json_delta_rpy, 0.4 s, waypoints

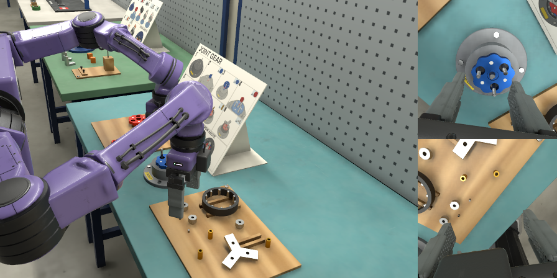R 402 -388 991, 0 0 -100, -67 -74 0, 94. L 467 -101 951, 0 0 -100, 68 -73 0, 59. Base. Camera 134 -986 1490, 41 77 -48, 90 -44 6

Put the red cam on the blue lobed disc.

{"right": {"position": {"x": -0.4, "y": 0.1, "z": 1.1}, "rotation": {"roll": 0.0, "pitch": 0.0, "yaw": 0.8}}, "left": {"position": {"x": -45.4, "y": 89.1, "z": 0.0}, "rotation": {"roll": 0.0, "pitch": -0.1, "yaw": 22.6}, "grip": 0.47}, "base": {"forward": 0.2, "left": 0.0, "turn_left": 0.0}}
